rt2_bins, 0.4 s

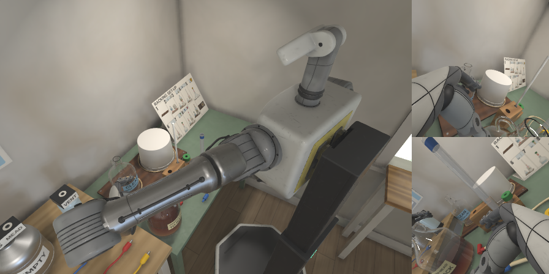R 343 87 147, -6 97 -23, 99 3 -14, 104, tips 9 -10 133, 25 112 135, 6 113 135, -12 113 132. L 446 413 258, 5 -80 -59, -100 -1 -8, 104, tips 9 10 133, 25 -109 136, 7 -112 135, -12 -113 131. Base. Camera -186 598 1107, 54 -49 -69, -67 -74 0

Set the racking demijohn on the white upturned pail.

0 142 200 130 156 115 137 1 128 128 128 128 128 128 128 128 128 128 128 128 84 148 74 97 138 153 0 128 128 128 128 128 128 128 128 128 128 128 128 128 128 128
